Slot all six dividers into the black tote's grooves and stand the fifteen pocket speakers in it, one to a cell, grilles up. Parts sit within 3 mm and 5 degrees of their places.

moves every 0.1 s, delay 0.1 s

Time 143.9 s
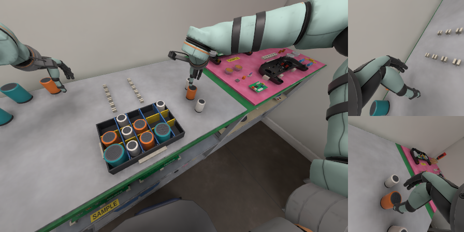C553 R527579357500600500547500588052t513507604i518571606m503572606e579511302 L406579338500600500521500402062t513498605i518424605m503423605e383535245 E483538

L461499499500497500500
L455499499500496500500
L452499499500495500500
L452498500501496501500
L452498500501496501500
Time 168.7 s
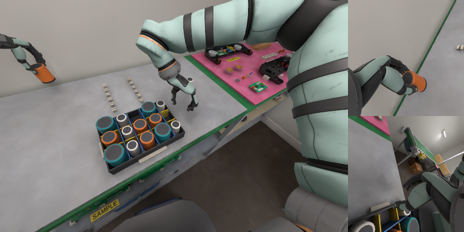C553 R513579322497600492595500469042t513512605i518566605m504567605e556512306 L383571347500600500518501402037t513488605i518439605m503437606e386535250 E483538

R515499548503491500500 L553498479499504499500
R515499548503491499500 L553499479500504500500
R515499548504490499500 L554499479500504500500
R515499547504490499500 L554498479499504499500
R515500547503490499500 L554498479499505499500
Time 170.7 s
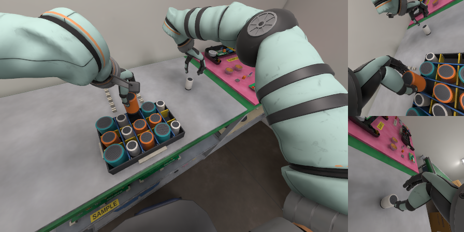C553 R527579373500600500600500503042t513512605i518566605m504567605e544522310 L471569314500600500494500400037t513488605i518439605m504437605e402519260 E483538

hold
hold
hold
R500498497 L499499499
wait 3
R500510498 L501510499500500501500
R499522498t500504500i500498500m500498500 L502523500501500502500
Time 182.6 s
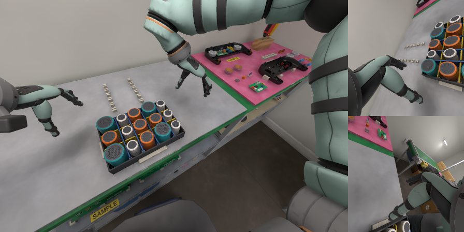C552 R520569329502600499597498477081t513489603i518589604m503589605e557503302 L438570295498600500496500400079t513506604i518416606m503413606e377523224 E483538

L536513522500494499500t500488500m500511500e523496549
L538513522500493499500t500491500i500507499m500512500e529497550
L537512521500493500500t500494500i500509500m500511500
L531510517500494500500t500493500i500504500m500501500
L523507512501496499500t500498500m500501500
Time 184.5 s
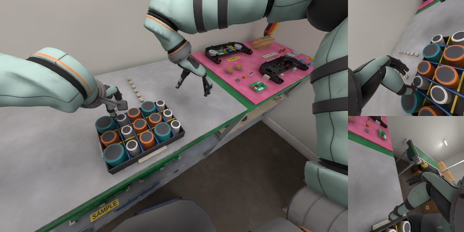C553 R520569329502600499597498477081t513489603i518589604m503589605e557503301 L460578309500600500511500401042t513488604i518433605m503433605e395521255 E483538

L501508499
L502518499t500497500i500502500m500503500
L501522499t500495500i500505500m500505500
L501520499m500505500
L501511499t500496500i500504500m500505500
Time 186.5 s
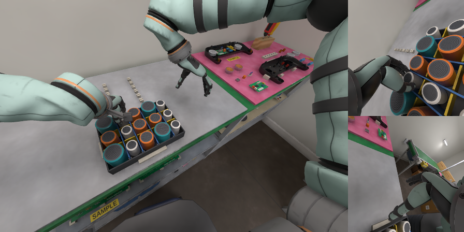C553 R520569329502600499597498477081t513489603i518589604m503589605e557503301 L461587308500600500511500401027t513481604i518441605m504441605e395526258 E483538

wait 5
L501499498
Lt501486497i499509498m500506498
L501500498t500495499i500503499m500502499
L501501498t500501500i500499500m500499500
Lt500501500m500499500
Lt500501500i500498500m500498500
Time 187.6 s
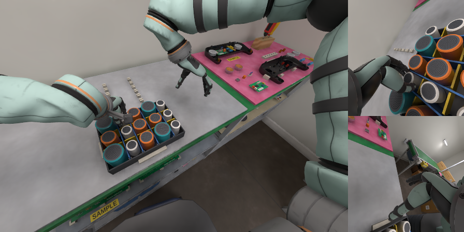C553 R520569329502600499597498477081t513489603i518589604m503589605e557503301 L461588308500600499511499401029t513482605i518440605m504440605e396527258 E483538

Lt500502500i500497500m500498500
L500497499t500505500i500494500m500494500
L500489499
L499479499t500502500i500499500m500498500
L492472494t500505500i499495500m500495500
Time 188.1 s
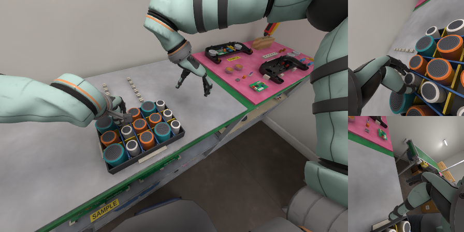C553 R520569329502600498597498477081t513489603i518589604m503589605e557503301 L461587308500600500511500401039t512487605i518435605m504435606e395526257 E483538

L484470489t500510500i499490500m500490500
L473475482t500515500i500484500m500485500
L465481478t500517500i500483500m500483500
L462484476t500515498i500487499m500485499
L463485476i500492498
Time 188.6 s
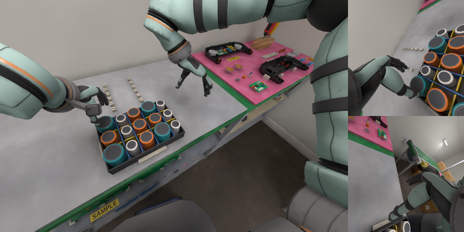C553 R520569329502600498597498477081t513489603i518589604m503589605e557503301 L450574301500600500511500401070t512501605i518419606m503420606e386520243 E483538

L469487480i500497499
R501499499 L476490485m500499500
L488494491
L497497497
hold
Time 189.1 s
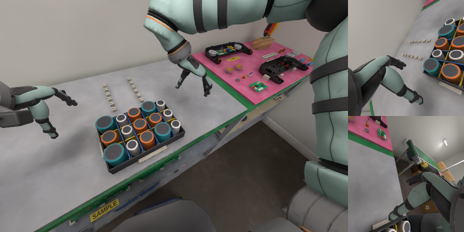C553 R520569329502600499597498477081t513489603i518589604m503589605e557503302 L435568292500600500511500401081t512510603i518411604m503410605e378521223 E483538

hold
hold
hold
hold
hold
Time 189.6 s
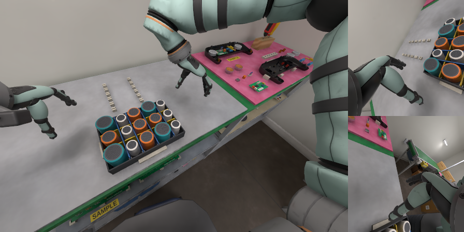C553 R520569329502600499597498477081t513489603i518589604m503589605e557503301 L435568292500600499511499401081t512510603i518411604m503411605e378520223 E483538

hold
hold
hold
hold
hold
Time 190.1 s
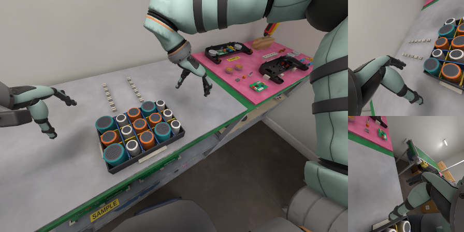C553 R520569329502600499597498477081t513489603i518589604m503589605e557503301 L435568292500600499511499401081t512510603i518411604m503411605e378520223 E483538

done
